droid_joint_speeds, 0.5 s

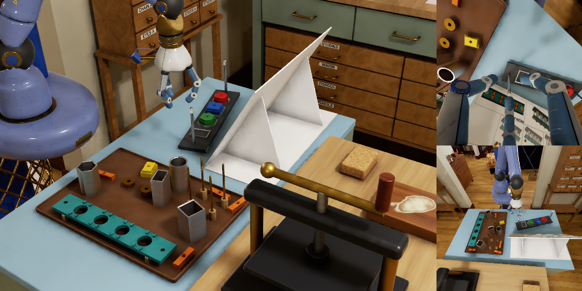R joints -49 22 -32 106 14 55 -82, 454 171 958, 0 0 -100, -6 100 0, 46, tips 0 -31 146, 27 15 146, -27 16 146. Torso joints 505. Base. Camera 1264 -802 1660, -48 68 -56, 83 56 -3

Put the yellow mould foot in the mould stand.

[0.48, -0.12, 0.00, 0.26, -0.04, -0.16, -0.78, 0.66, 0.000, 0.000, 0.000, 0.000, 0.000, 0.000, 0.000, 0.000, 0.000, 0.000, 0.000, 0.000, 0.000]
